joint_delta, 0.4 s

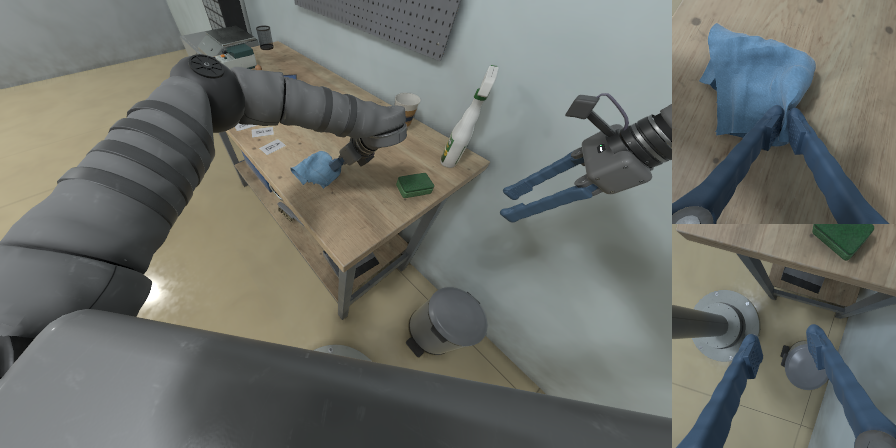R joints 70 74 -52 120 -108 106 -59, 440 -288 1073, 13 39 -91, 95 -31 0, 49. L joints 97 7 -114 77 -145 111 95, 648 104 941, 36 50 -79, 84 -54 4, 2. Camera 91 12 1416, 57 9 -82, 16 -99 0

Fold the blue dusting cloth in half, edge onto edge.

R500500500500501499500500 L494385505403523550504498
